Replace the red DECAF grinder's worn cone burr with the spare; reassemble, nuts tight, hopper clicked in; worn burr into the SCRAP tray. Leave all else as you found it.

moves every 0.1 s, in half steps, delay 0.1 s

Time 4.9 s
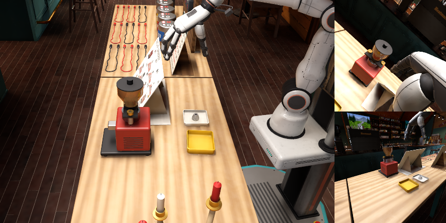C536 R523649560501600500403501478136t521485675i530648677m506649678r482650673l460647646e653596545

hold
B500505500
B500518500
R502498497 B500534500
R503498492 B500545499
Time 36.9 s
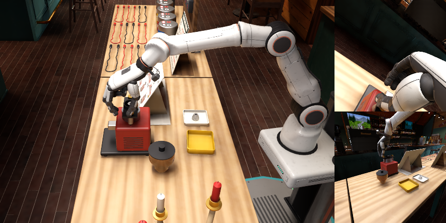C536 R463687513499600499400499495031t540543676i533595678m509595677r486557594l470555584e599611523

R489472521t473483502
R434496503t482496499
R435522490t499508499
R475534491t505511499
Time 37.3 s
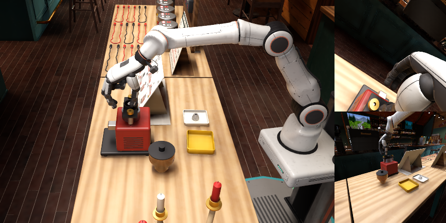C536 R458683517500600500400500495048t516526678i533595678m509595677r486557594l470555584e595614524

R508522495t507509499
R519508493
R518496478t502502500
R517500466
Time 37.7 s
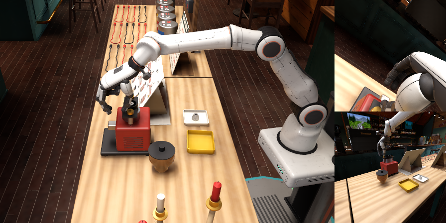C536 R456688515500600500400500494035t520539676i533595678m509595677r486557594l470555584e593615523

R525502468
R536502485t503493502
R534502510t502489502
R525502532t499485503
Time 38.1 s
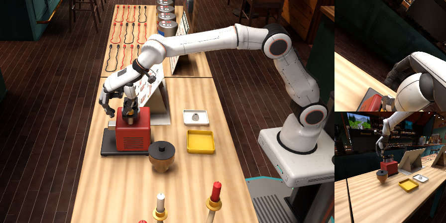C536 R461687509499600500400499494026t523548675i533595678m509595677r486557594l470555584e597612521

R507502545t494484503
R498500548t488483503
R510488540t486481503
R524472529t477482502
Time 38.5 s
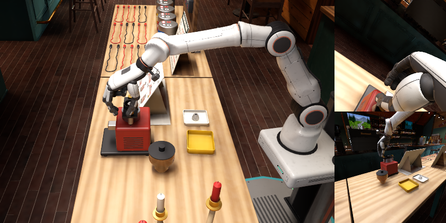C536 R463687513499600499400499495030t540544675i533595678m509595677r486557594l470555584e599610523

R487474520t473481502
R434496503t483496499
R437522491t500508499
R476532492t505511499
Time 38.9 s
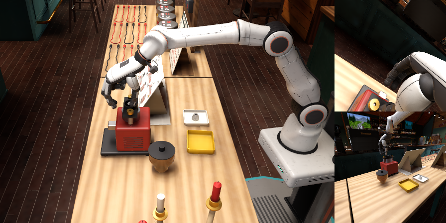C536 R458683517500600500400500495048t516526677i533595678m509595677r486557594l470555584e595614524

R506520494t507509500
R517510492
R518496478
R517498466
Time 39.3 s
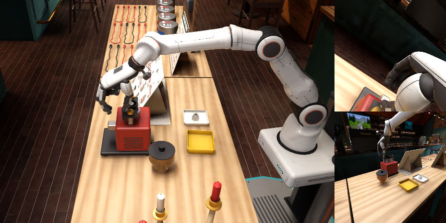C536 R456688515500600500400500494035t520539676i533595678m509595677r486557594l470555584e593615523

R526500469t503495501
R536502485
R534502510t502489502
R526502530t500484503
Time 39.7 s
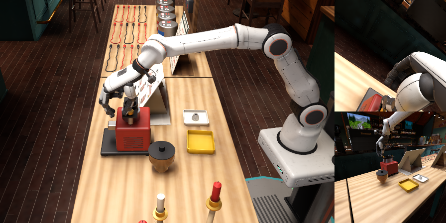C536 R461687509499600500400499494025t523549674i533595678m509595677r486557594l470555584e597612521

R507504545t494483503
R495502549t488482503
R509488541t486480503
R524474529t477482503
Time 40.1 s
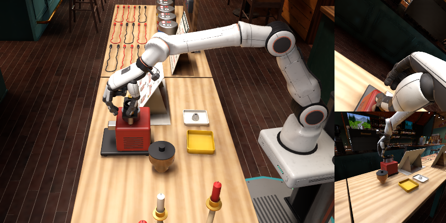C536 R463687513500600499400499495030t540544675i533595678m509595677r486557594l470555584e599611523

R489476521t473481502
R435494502t483497499
R436504493t500509499
Rt505512499
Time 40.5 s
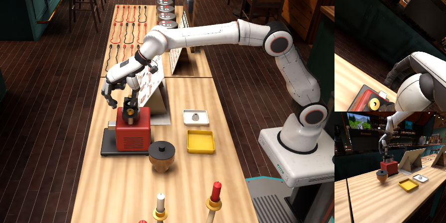C536 R458683517500600500400500495048t516525677i533595678m509595677r486557594l470555584e595614524

R502494501
hold
hold
Rt501501500
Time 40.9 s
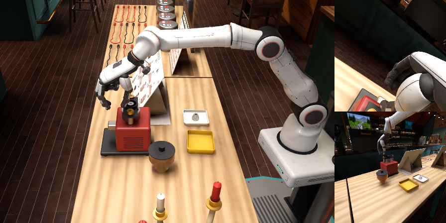C536 R455683516500600500400500494037t520537676i533595678m509595677r486557594l470555584e592616523

R501500498
hold
hold
hold
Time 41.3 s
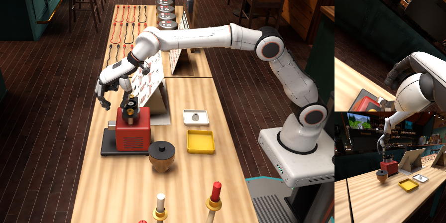C536 R455683516500600500400500494036t521538676i533595678m509595677r486557594l470555584e592616523

R501516498
R502530497
R509524494
R517504492
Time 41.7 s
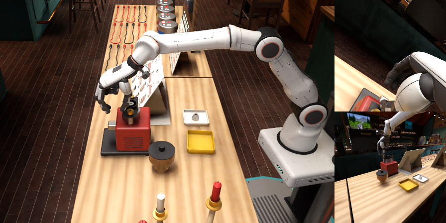C536 R455688515500600500400500494036t521538676i533595678m509595677r486557594l470555584e591616523

R518496478
R519498467
R528500470t502495501
R536502487t503493502
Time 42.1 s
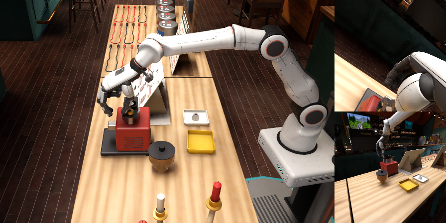C536 R458687510499600500400499494030t520544675i533595678m509595677r486557594l470555584e594614522

R533502511t502489502
R522502533t498487503
R506502546t493485502
R498500548t487484502
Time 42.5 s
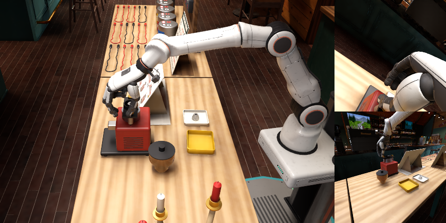C536 R463687511499600500400499495028t534545675i533595678m509595677r486557594l470555584e599610522

R512486538t485483503
R522472528t477483503
R482474522t473483502
R433498505t479496499
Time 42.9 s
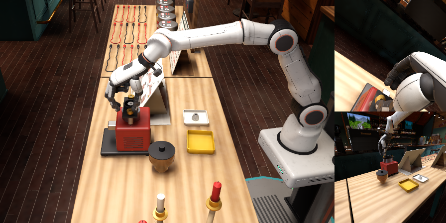C536 R465683516499600500400499495045t523529678i533595678m509595677r486557594l470555584e601609523

R440524490t499507499
R479530492t506511499
R509522496t509510499
R517508492
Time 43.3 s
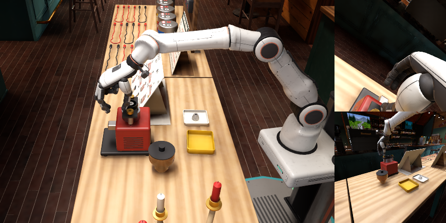C536 R455688515501600500400501494039t518535677i533595678m509595677r486557594l470555584e591617523

R518496478t502502500
R519498467
R527500472t503495501
R536502487t502492502
